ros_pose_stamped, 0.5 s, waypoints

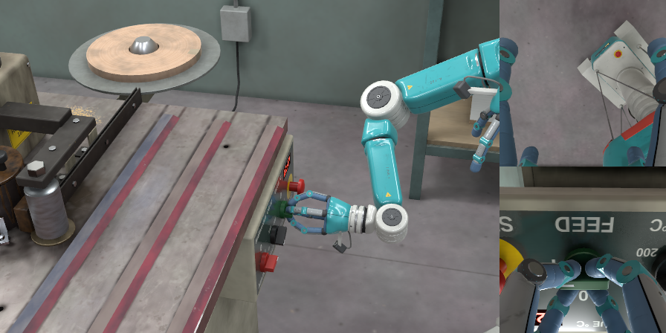R 597 -393 654, 71 -71 0, 50 51 70, 12, tips 0 -12 122, 12 0 123, 0 14 122, -14 0 122. L 419 -8 962, 0 0 -100, 0 -100 0, 126, tips 0 73 123, 73 0 123, 0 -73 123, -73 0 123. Camera 1239 634 1641, -38 -72 -58, -87 50 -5
right_pose: {position: {x: 0.5968, y: -0.3930, z: 0.6535}, orientation: {x: 0.497, y: 0.502, z: -0.003, w: 0.708}}
right_gripper: {position: 0.0120}
right_thumb: {thumb_x: 0.0000, thumb_y: -0.0117, thumb_z: 0.1220}
right_index: {index_x: 0.0124, index_y: 0.0000, index_z: 0.1227}
right_middle: {middle_x: 0.0000, middle_y: 0.0137, middle_z: 0.1223}
right_ring: {ring_x: -0.0139, ring_y: 0.0000, ring_z: 0.1222}
left_pose: {position: {x: 0.4191, y: -0.0078, z: 0.9624}, orientation: {x: -1.000, y: 0.000, z: 0.001, w: 0.000}}
left_gripper: {position: 0.1261}
left_thumb: {thumb_x: 0.0000, thumb_y: 0.0727, thumb_z: 0.1231}
left_index: {index_x: 0.0728, index_y: 0.0000, index_z: 0.1231}
left_middle: {middle_x: 0.0000, middle_y: -0.0728, middle_z: 0.1231}
left_ring: {ring_x: -0.0728, ring_y: 0.0000, ring_z: 0.1231}

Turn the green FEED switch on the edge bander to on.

right_pose: {position: {x: 0.5830, y: -0.3768, z: 0.6554}, orientation: {x: 0.495, y: 0.504, z: -0.005, w: 0.708}}
right_gripper: {position: 0.0204}
right_thumb: {thumb_x: 0.0000, thumb_y: -0.0167, thumb_z: 0.1221}
right_index: {index_x: 0.0176, index_y: 0.0000, index_z: 0.1232}
right_middle: {middle_x: 0.0000, middle_y: 0.0183, middle_z: 0.1226}
right_ring: {ring_x: -0.0186, ring_y: 0.0000, ring_z: 0.1225}
left_pose: {position: {x: 0.4188, y: -0.0074, z: 0.9625}, orientation: {x: -1.000, y: 0.000, z: 0.000, w: 0.000}}
